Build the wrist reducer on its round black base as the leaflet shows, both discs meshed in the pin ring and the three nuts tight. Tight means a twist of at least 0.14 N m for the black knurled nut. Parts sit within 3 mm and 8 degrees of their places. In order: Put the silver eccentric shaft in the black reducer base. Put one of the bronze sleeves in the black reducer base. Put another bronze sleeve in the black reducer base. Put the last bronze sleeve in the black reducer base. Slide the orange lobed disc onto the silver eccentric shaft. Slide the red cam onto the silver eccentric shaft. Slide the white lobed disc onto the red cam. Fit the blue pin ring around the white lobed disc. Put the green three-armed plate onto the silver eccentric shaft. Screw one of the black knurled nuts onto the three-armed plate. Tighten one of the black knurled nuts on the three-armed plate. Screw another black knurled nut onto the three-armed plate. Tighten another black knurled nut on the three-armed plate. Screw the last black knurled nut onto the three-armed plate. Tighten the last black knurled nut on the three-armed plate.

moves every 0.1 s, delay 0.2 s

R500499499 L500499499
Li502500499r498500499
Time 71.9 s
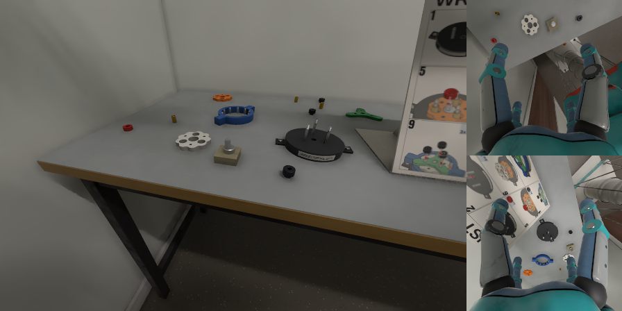C534 R577478311500600501401500489126t500427623i572500623m500572623r428500623e631458276 L477463310500600501599500510126t500573623i573500623m500427623r427500623e416439283 E494534

Li508500496r492500496
Li514500492r486500492
Li519500488r481500488
Li514500491r486500491
Li510500493r490500493
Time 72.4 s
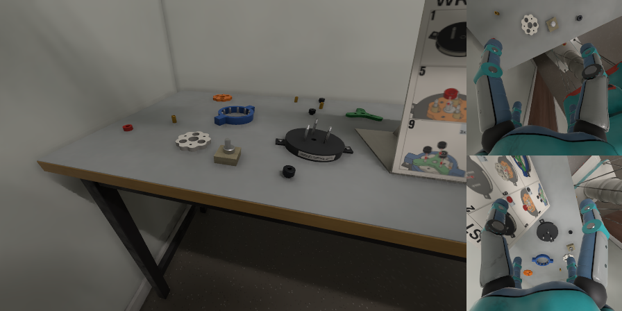C534 R577478311500600501401500489126t500427623i572500623m500572623r428500623e631458276 L477463310500600500599500510126t500573623i582500618m500427623r418500618e416439283 E494534

Li505500496r495500496
hold
Rt500501500i499500500m500499500r501500500 Lt500499500m500501500
R504499495499500501500t500509500i491500500m500491500r509500500 L502503500t500491500i501500499m500509500r499500499
R509501490498500502500t500512500i488500500m500488500r512500500e511492483 L504510501t500488500m500512500e499498499
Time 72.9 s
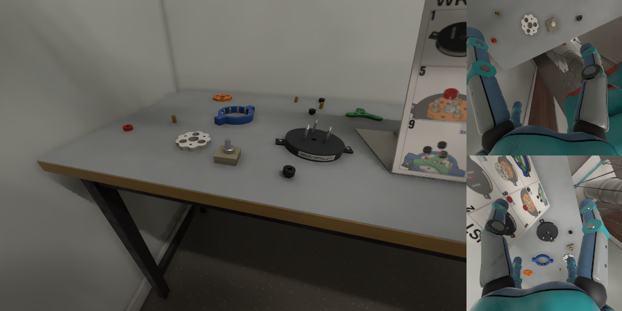C534 R577478311500600501401500489126t500427623i572500623m500572623r428500623e631458276 L477463310500600500599500510126t500573623i595500609m500427623r405500609e416439283 E494534

R517503481496500503500t500511499i489500499m500489499r511500499e518483467 L507520502500501500500t500489500m500511500e498496498
R525505472493500505500t500508499i490500499m500490499r510500499e522482454 L510530503t500492500m500511500e500497499
R534508464491500507500t500506500i489500500m500489500r511500500e523483442 L514541505500501500500t500494500m500511500e504503502
R542511456489499508500t500505500i488500500m500488500r512500500 L517549508500502500500t500495500m500511500e508514507
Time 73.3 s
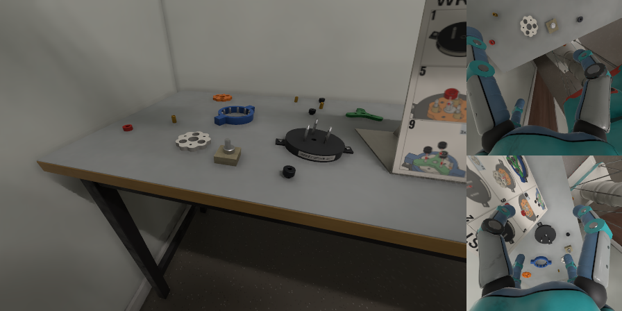C534 R581479306497600497401497489108t500439623i561500623m500561623r439500623e636454268 L479469311500600500600500510109t500561623i596500608m500439623r404500608e416438283 E494534

R545514450488499508500t500505500i488500500m500488500r512500500 L518554508500502500500t500495500m500511500e512524511
R545518447487499508500t500506500i488500500m500488500r512500500 L518556508500502500500t500494500m500511500
R543523447488498508500t500508500i488500500m500488500r512500500e486466437 L517555509t500492500m500511500
R540528447490497507500t500509500i488500500m500488500r512500500e484476451 L517554509501502500500t500492500m500512500
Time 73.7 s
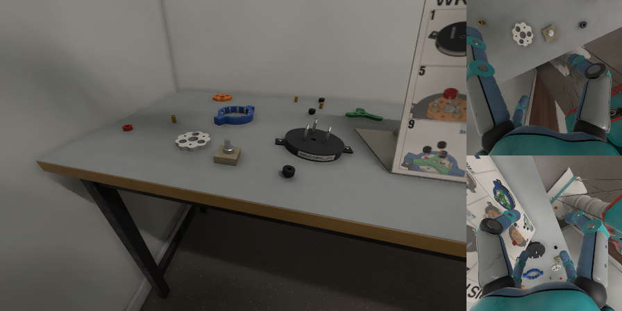C534 R598485288486597480402484489087t500447623i547500623m500547623r453500623e643443238 L486490314500600500600500507089t500554624i596500608m500452624r404500608e419444286 E494534

R535534448492496505500t500509500i488500500m500488500r512500500 L516548508t500492500m500512500
R529540448493495503500t500511500i488500500m500488500r512500500 L514540506500502499500t500493500m500513500
R523546450495494501500t500512500i488500500m500488500r512500500 L510529504t500488500m500513500
R516551454497493500500t500512500i495500500m500495500r505500500 L506519503t500488499m500506499
